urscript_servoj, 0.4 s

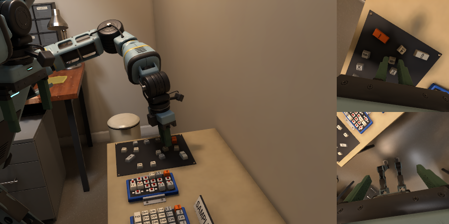R joints 151 32 -81 118 -56 99 -89, 351 -101 282, 0 0 -100, 0 -100 0, 110. L joints 141 37 -126 95 -80 66 91, 566 246 34, 7 5 -100, 63 -78 0, 22. Torso joints 348. Base. Camera 801 -652 546, -22 89 -40, 98 21 -6
servoj([2.6277, 0.5565, -1.4115, 2.0635, -0.9773, 1.7216, -1.5521]) # right
rq_move(0) # right
servoj([2.4656, 0.6443, -2.1914, 1.6547, -1.4047, 1.1544, 1.5832]) # left
rq_move(203) # left
set_torso([0.348])
set_base([0.000, 0.000, 0.0000])

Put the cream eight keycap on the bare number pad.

servoj([2.4307, 0.6393, -2.2021, 1.6524, -1.4399, 1.1200, 1.6013]) # left
rq_move(222) # left
set_base([0.000, 0.000, 0.0002])
